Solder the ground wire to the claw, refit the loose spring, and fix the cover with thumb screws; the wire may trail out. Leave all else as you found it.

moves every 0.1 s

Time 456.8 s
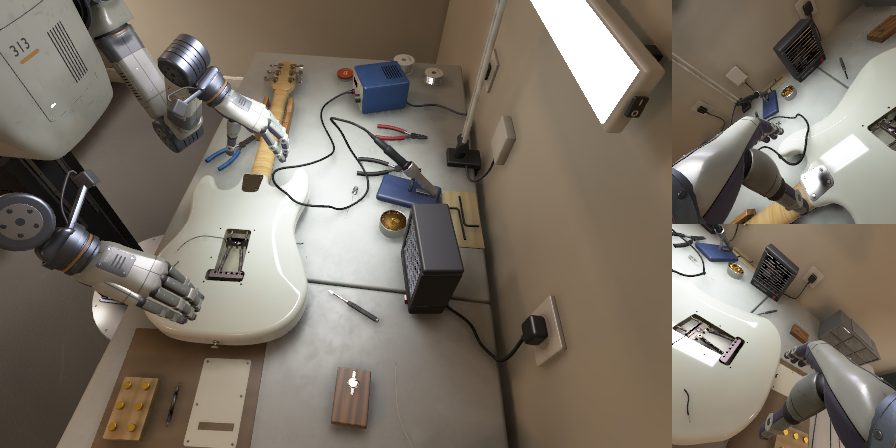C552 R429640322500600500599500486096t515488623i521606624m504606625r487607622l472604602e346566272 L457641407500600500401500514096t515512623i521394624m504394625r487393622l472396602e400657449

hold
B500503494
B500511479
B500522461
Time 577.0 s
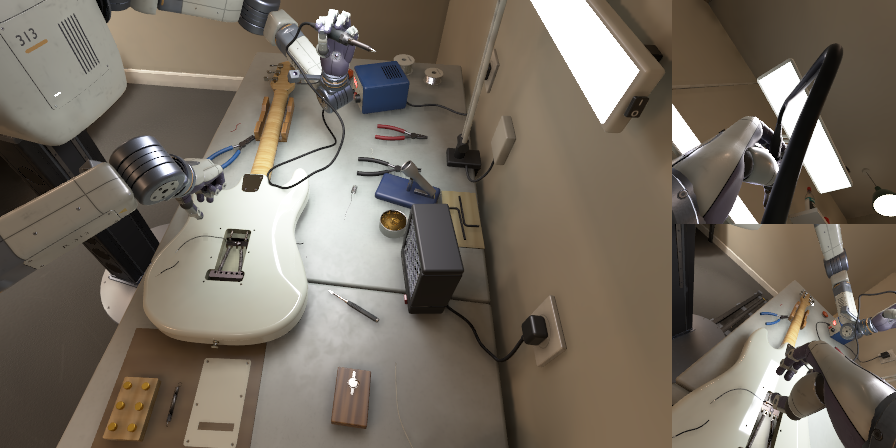C552 R436639369500600500508500600026t515527624i524567625m506567625r490540566l478539560e376592291 L495586431485441421478580444000t515455622i522450625m506452622r487443621l472453609e451611512

hold
hold
hold
hold
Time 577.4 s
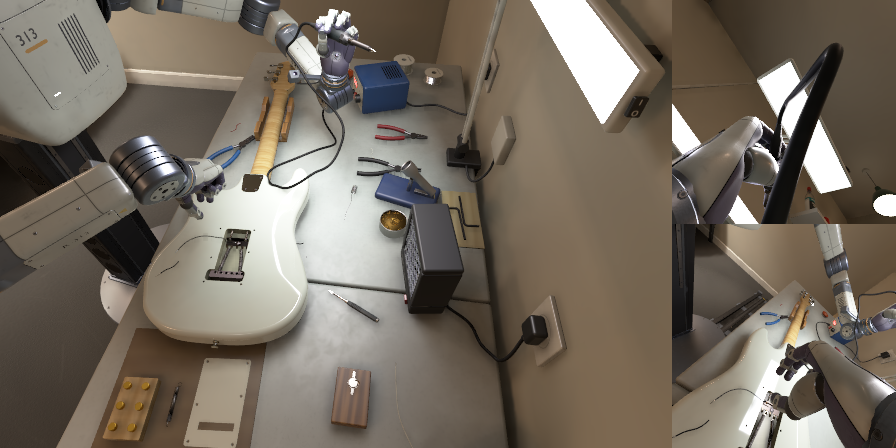C552 R436639369500600500508500600026t515527624i524567625m506567625r490540566l478539560e376592291 L495586431485441421478580444000t515455622i522450625m506452622r487443621l472453609e451611512

hold
hold
L502504499503497500500
L504509497507494499500
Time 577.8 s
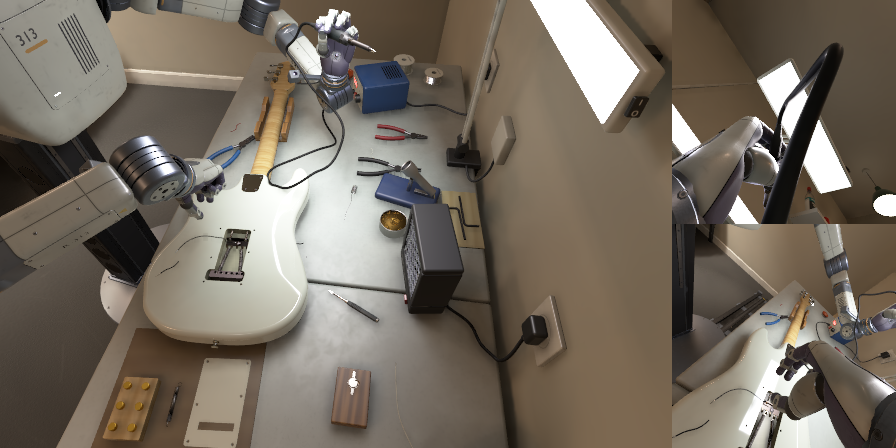C552 R436639369500600500508500600026t515527624i524567625m506567625r490540566l478539560e376592291 L495586431485441421478580445000t515455622i522450625m506452622r487443621l472453609e451611512

L507516494511491499500
L509519493513489498500
L510522491515488498500
L510522491516488498500
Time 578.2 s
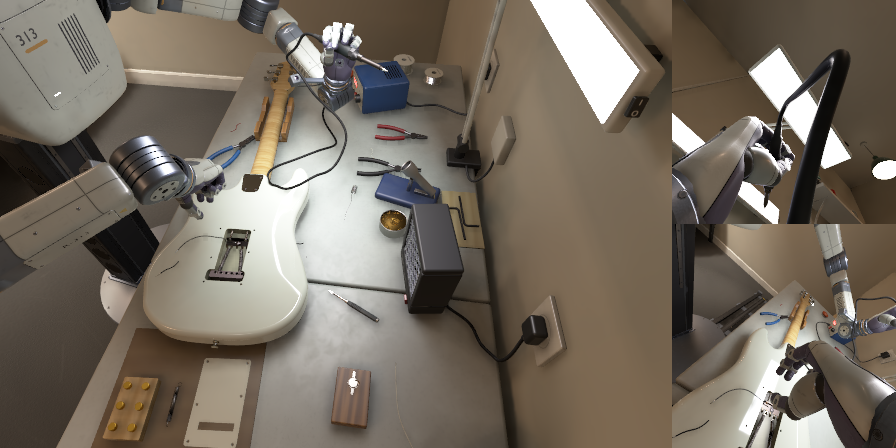C552 R436639369500600500508500600026t515527624i524567625m506567625r490540566l478539560e376592291 L498593428495455411487589456000t515455622i522450625m506452622r487443621l472453609e450610514

L510522491516488498500
L510522491516487498500
L510521491516487498500
L509521491517488499500
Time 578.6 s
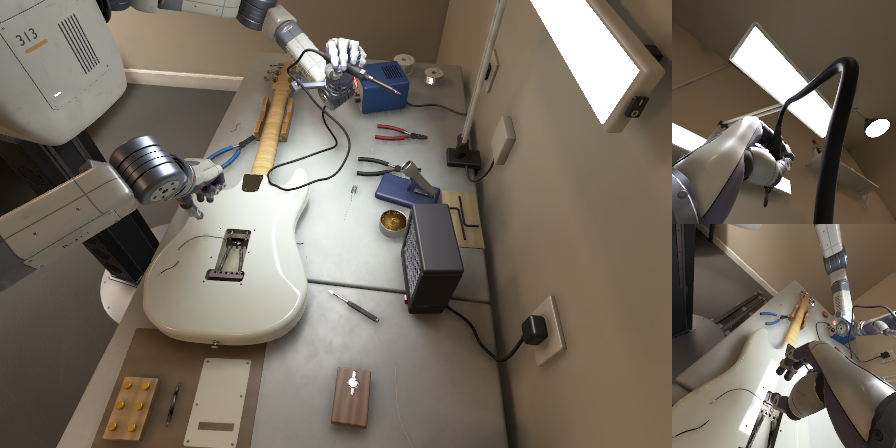C552 R436639369500600500508500600026t515527624i524567625m506567625r490540566l478539560e376592291 L503602424509474404495596473000t515455622i522450625m506452622r487443621l472453609e449610517

L507520493517491502500
L504519495517493506500e495488515
L501516498516495510500
L498513501515498513500
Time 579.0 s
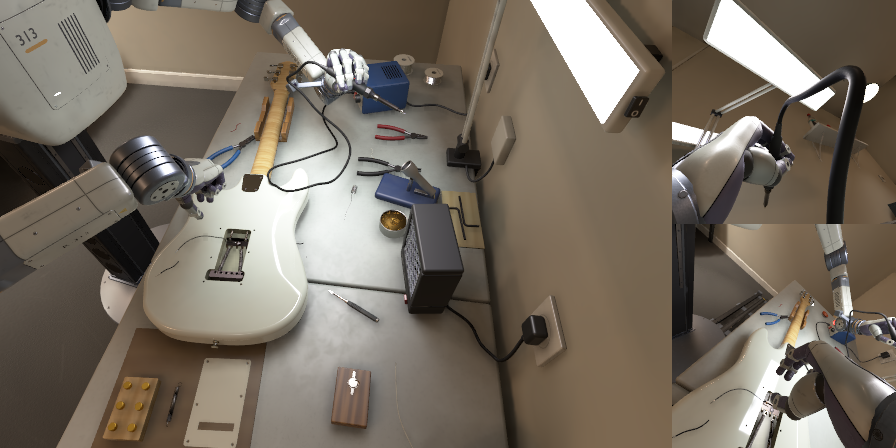C552 R436639369500600500508500600026t515527624i524567625m506567625r490540566l478539560e376592291 L505610422520496402491599494000t515455622i522450625m506452622r487443621l472453609e447606522

L497512503515500514500
L497511503514500515500
L497511503514500515500
L499512502513500515500
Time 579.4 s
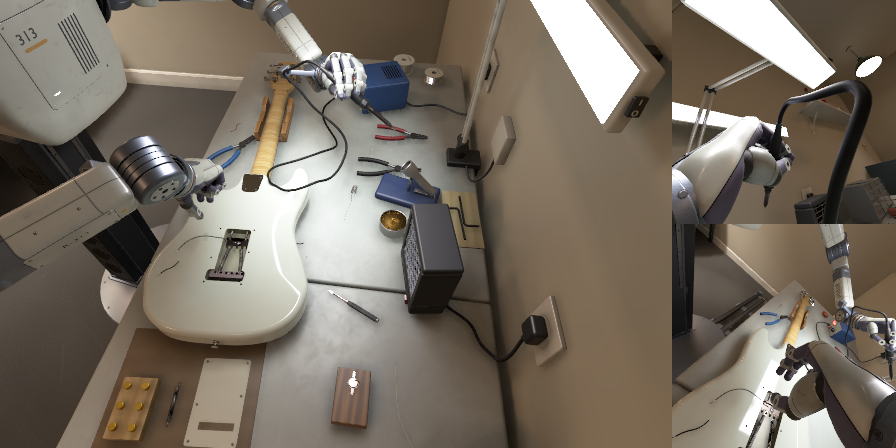C552 R436639369500600500508500600026t515527624i524567625m506567625r490540566l478539560e376592291 L504615422519518403473595512000t515455622i522450625m506452622r487443621l472453609e443601529

L507520498511500512500
L516528494508500509500
L519530492505500505500r501505498
L517525492
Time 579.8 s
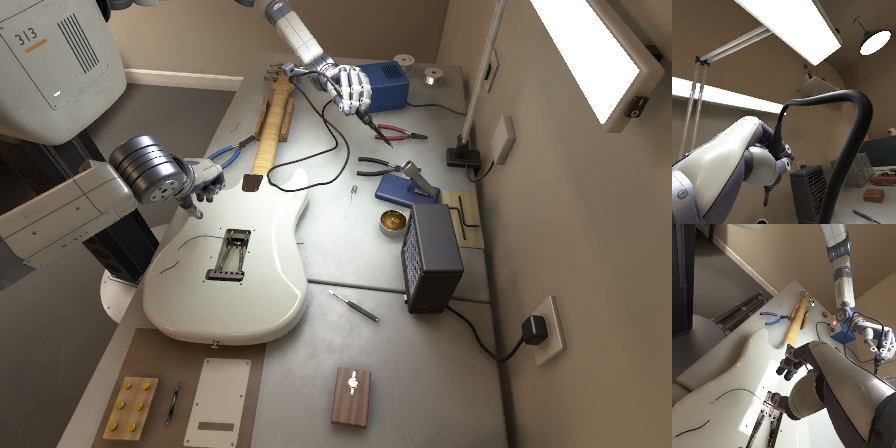C552 R436639369500600500508500600026t515527624i524567625m506567625r490540566l478539560e376592291 L508625421515531406461589523000t515455622i522450625m506452622r487443621l472453609e445600527

L510514495
hold
hold
hold
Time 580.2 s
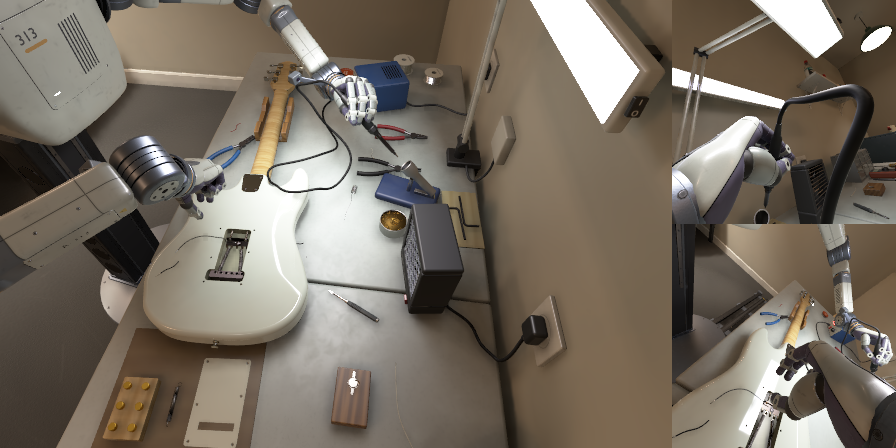C552 R436639369500600500508500600026t515527624i524567625m506567625r490540566l478539560e376592291 L511629420515531406461589523000t515455622i522450625m506452622r488443621l472453609e447602524

hold
L506505496502498500500e504499495
L512511493503497501500
L516515490503497501500
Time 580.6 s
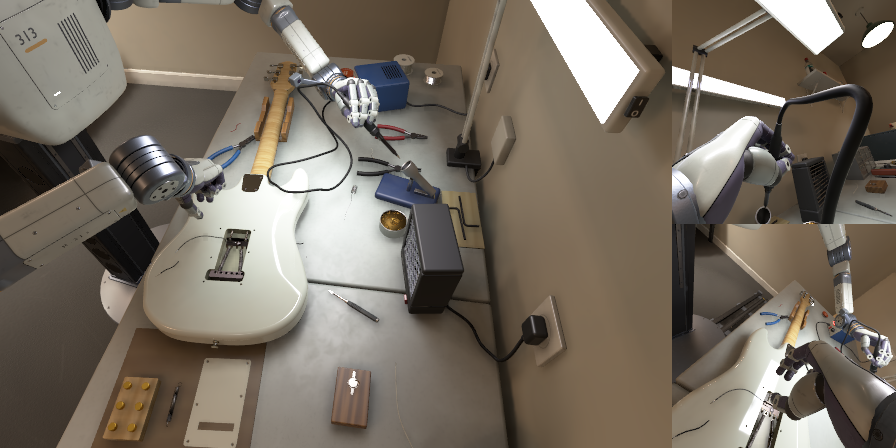C552 R436639369500600500508500600026t515527624i524567625m506567625r490540566l478539560e376592291 L513630419517533407460589524000t515455622i522450625m506452622r488443621l472453609e448602523

L517516491502498501500
L518516491
L517515492
L516514493
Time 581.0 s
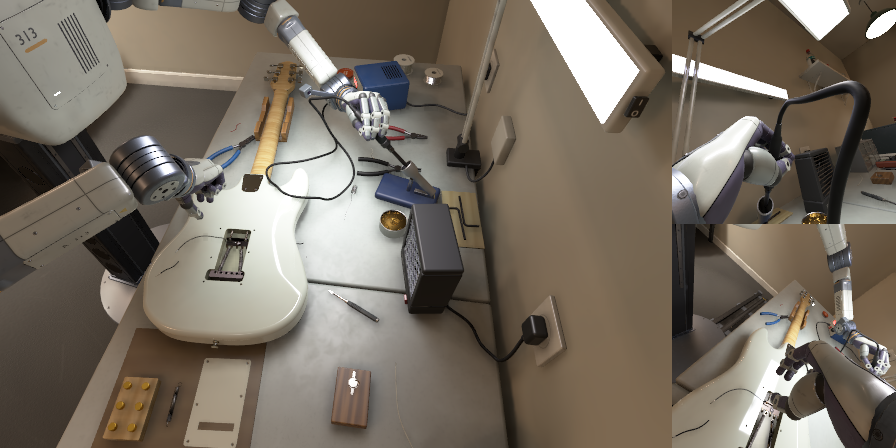C552 R436639369500600500508500600026t515527624i524567625m506567625r490540566l478539560e376592291 L519636415518535408459588525000t515455622i522450625m506452622r488443621l472453609e451605515

L514513494
L509508496
hold
hold
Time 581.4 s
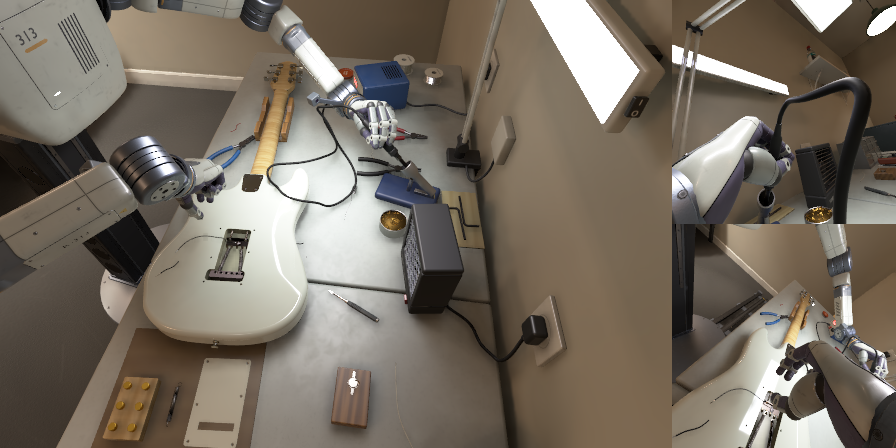C552 R436639369500600500508500600026t515527624i524567625m506567625r490540566l478539560e376592291 L523640413518535408459588525000t515455622i522450625m506452622r488443621l472453609e453608510

hold
hold
L501500500
L502502500
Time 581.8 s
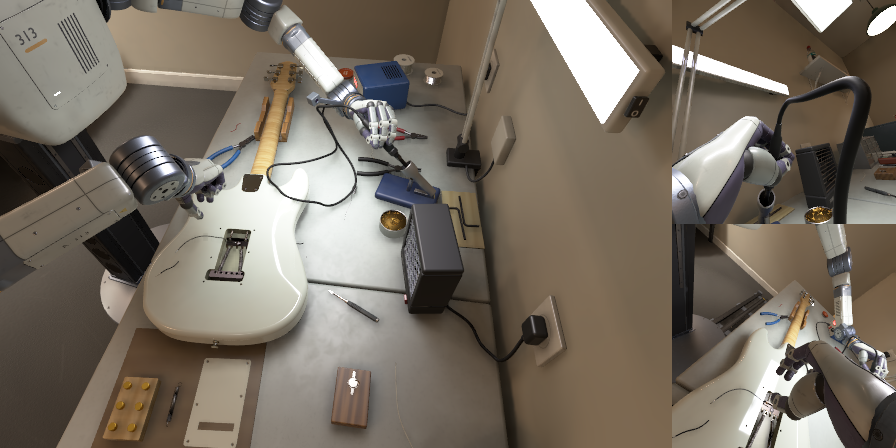C552 R436639369500600500508500600026t515527624i524567625m506567625r490540566l478539560e376592291 L523640414519535408459588525000t515455622i522450625m506452622r488443621l472453609e453608511

L503503499
L504504498
L504504497
L504504497
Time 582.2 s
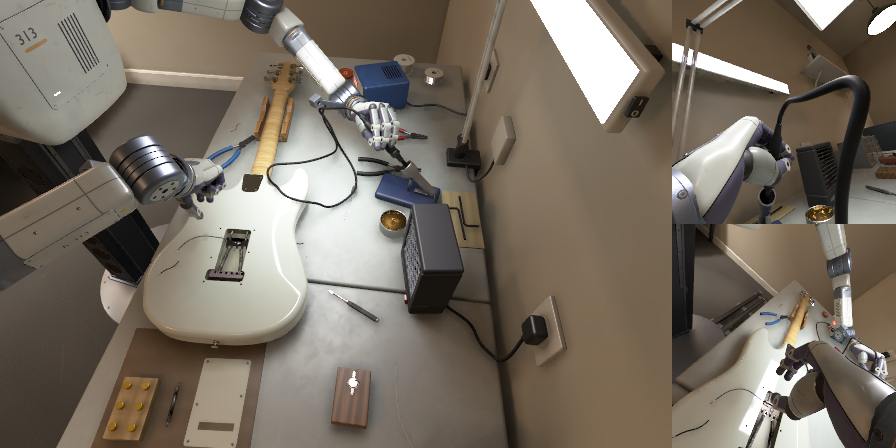C552 R436639369500600500508500600026t515527624i524567625m506567625r490540566l478539560e376592291 L524641413518535408459588525000t515455622i522450625m506452622r488443621l472453609e453608509

L504504498
L505504499
L505504499
L504504498l502500500
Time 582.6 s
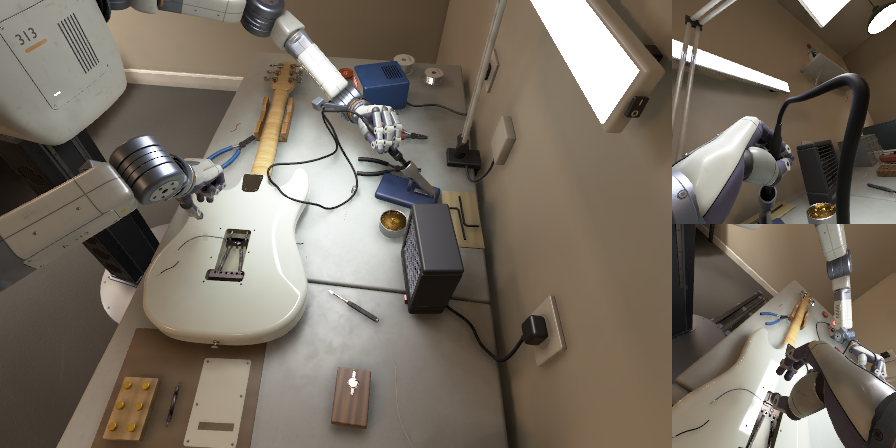C552 R436639369500600500508500600026t515527624i524567625m506567625r490540566l478539560e376592291 L526643412518535408459588525000t515455622i522450625m506452622r488443621l472453609e454609506

L504504498
L504504498
L505504498l501500500
L505504497
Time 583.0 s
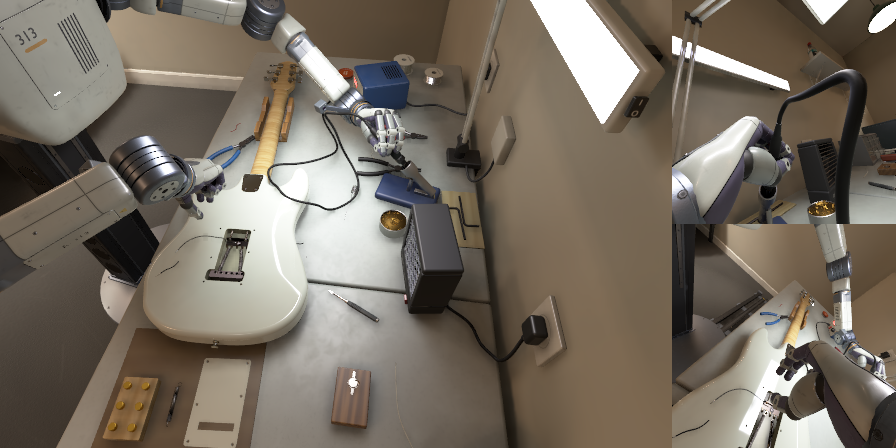C552 R436639369500600500508500600026t515527624i524567625m506567625r490540566l478539560e376592291 L527644412518535408459588525000t515455622i522450625m506452622r488443621l472453609e455610503

L505504498
L504504498
L504504498
L504504498
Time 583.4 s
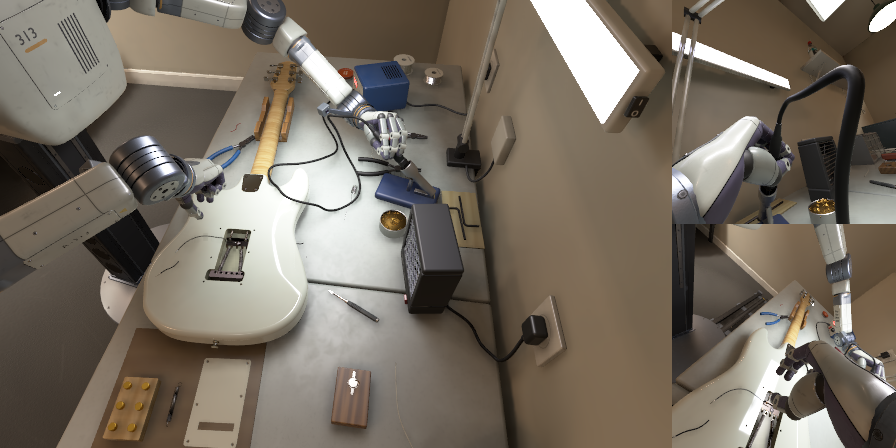C552 R436639369500600500508500600026t515527624i524567625m506567625r490540566l478539560e376592291 L529646411518535408459588525000t515455622i522450625m506452622r488443621l472453609e455612500

L505504498
hold
hold
hold
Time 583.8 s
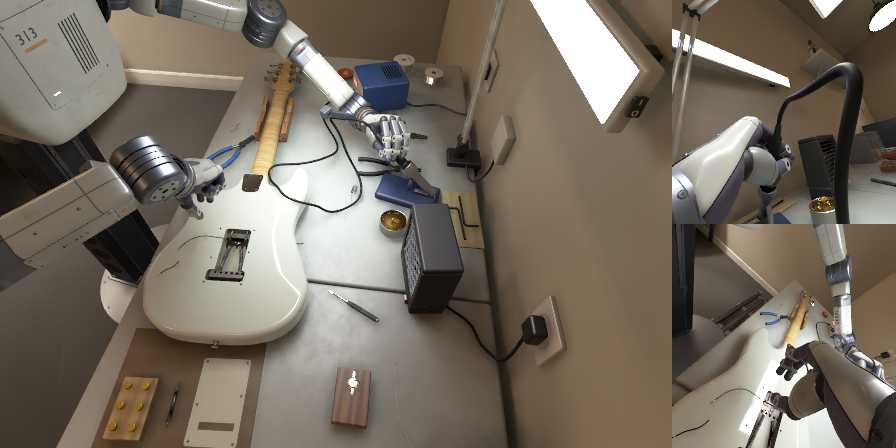C552 R436639369500600500508500600026t515527624i524567625m506567625r490540566l478539560e376592291 L530647410518535408459588525000t515455622i522450625m506452622r488443621l472453609e456612498

L500500501
hold
Rt500496501i499506502m500496498
Rt499484502i497518502m499484486
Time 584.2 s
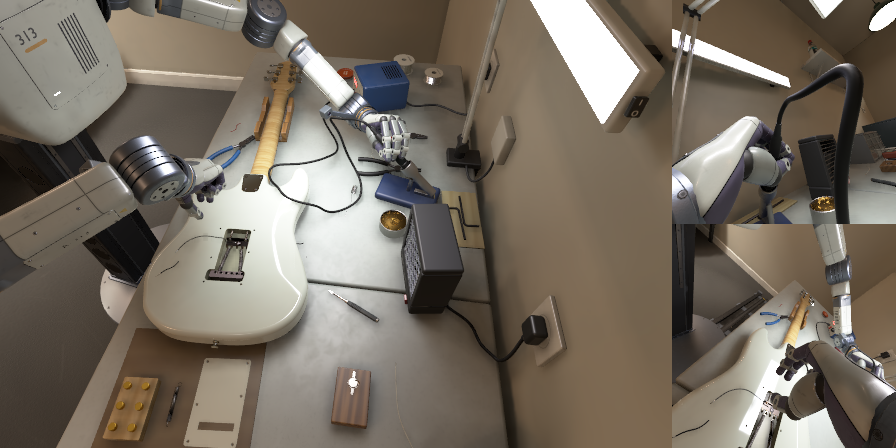C552 R436639369500600500508500600027t515526625i524569626m506566625r490540566l478539560e376592291 L530647410518535408459588525000t515455622i522450625m506452622r488443621l472453609e456612498

Rt500471501i497530500m499479470
Rt500468498i495530497m501483459
Rt501477496i494519496m501493467
Rm501498484 Li497525486
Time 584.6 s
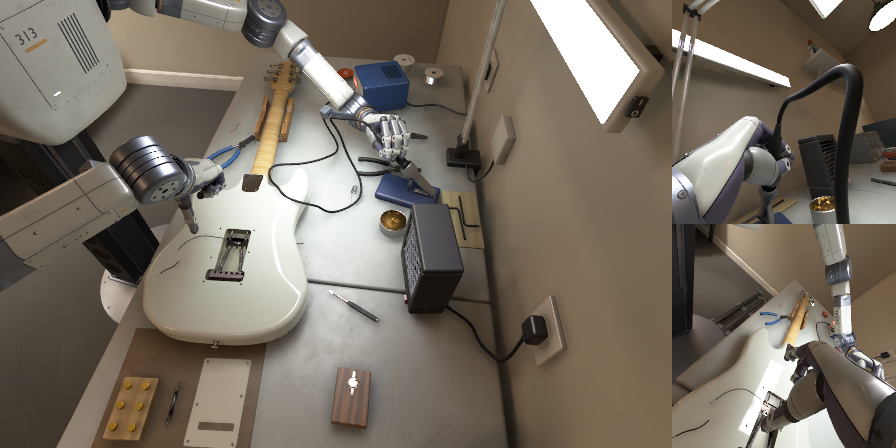C552 R436639369500600500508500600067t515492624i518604625m506544581r490540566l478539560e376592291 L530647410518535408459588525000t515455622i522450625m506452622r488443621l472453609e456612498

Rm500499494 Lt507462473m499505497
Ri499503499m500500497 Lt507463473
Li498524486
Ll502500500
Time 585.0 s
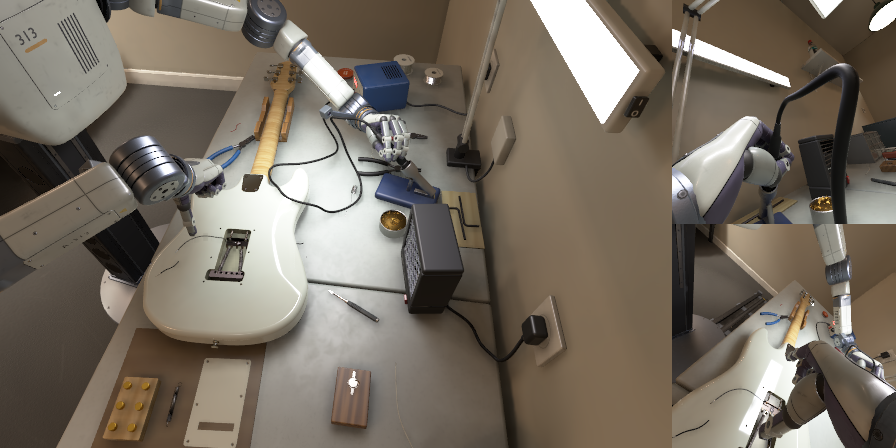C552 R436639369500600500508500600071t515488623i515604624m506543575r490540566l478539560e376592291 L530647410518535408459588525000t514454621i521450625m504452622r488443621l472453609e456612498

Lt508464474i498524486
Rt500504502i500498501 Lt507467478i498523488m501505497
Rt500516501i500489502 Lt503484492i500510496m500502499r500502499l501500500
Rt500517498i500489501 Lt500501500i500499500m500499500r500499500l500499500
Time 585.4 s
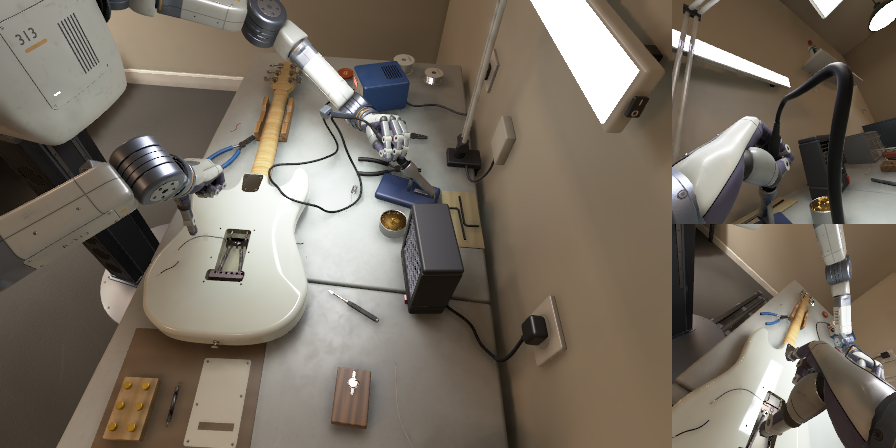C552 R436639369500600500508500600064t515494624i515601625m506544575r490540566l478539560e376592291 L530647410519535408459588525000t514454621i522449625m504452622r487442621l472453609e456612498

Rt500513496i500487497 Lt499503500i499497500m499497500r500497500l500497500
Rt500510490i500489491 Lt500504500i499496500m500495500r500496500l501496500
Rt500511485i500486483 Lt500515502i500486500m499489501r500488500l501482501
Rt501511487i501489486 Lt500527503i501478501m499480503r500480501l502470500
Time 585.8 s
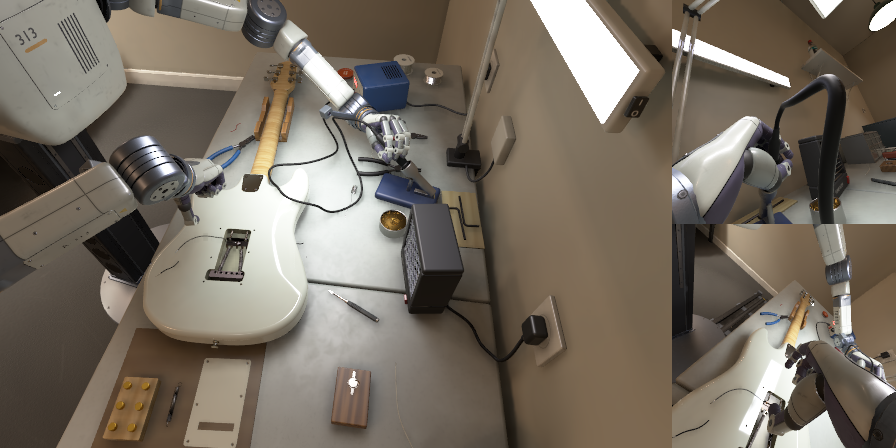C552 R436639369500600500508500600035t516512614i515581616m506544575r490540566l478539560e376592291 L530647410519535408459588525002t514462622i521443625m503446622r487436621l471445609e456612498

Rt501512492i501490492 Lt501524502i500480500m501482502r500487501l500478501
Rt501509497i501491498 Lt501513501m501484502r500493500l500488500
Rt501511500i501488500 Lm501491501r500499500l501495500
Rt501507500i502489500 Ll501497499
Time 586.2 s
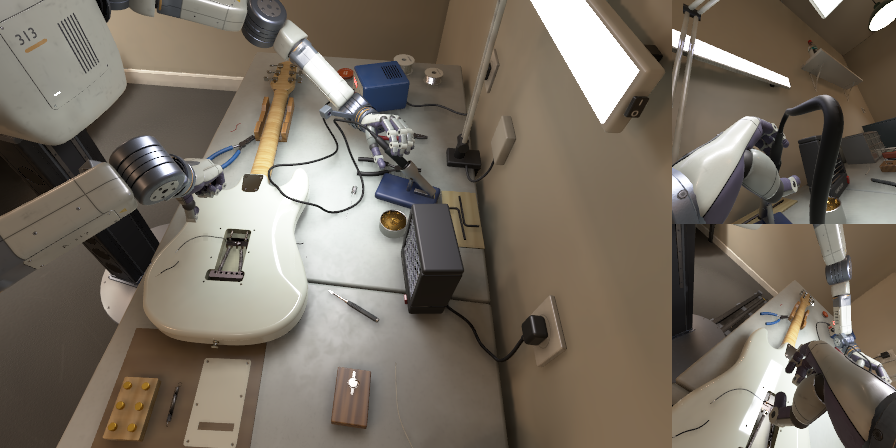C552 R436639369500600500508500600015t517526606i517568608m506543575r490540566l478539560e376592291 L530647410518535408459588525045t515484624i521423625m504425625r487422622l472422610e456612498

Ri501495500
Rt500505500i500496500
Rt499498499i500495498m500500499r500500499l501500499
Rt500495500i500498500m501500500r500499500l501500500
